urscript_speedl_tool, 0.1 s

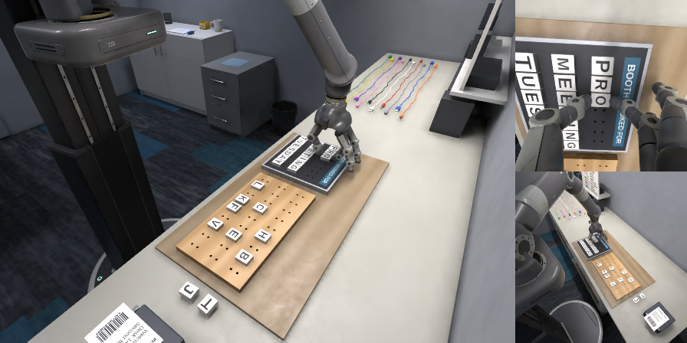R 228 544 813, 0 100 0, 81 0 -58, 30, tips 0 -28 176, 30 95 176, 0 25 178, -30 95 176. Camera 1373, -1 60 80, 100 2 0

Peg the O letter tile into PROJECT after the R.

speedl(in_tool([0.000, 0.000, 0.000, 0.00, 0.00, 0.00]), a=5)
rq_move(196)
set_thumb([0.000, -0.028, 0.001])
set_index([0.000, 0.000, 0.000])
set_middle([0.000, 0.033, 0.003])
set_ring([0.000, 0.000, 0.000])
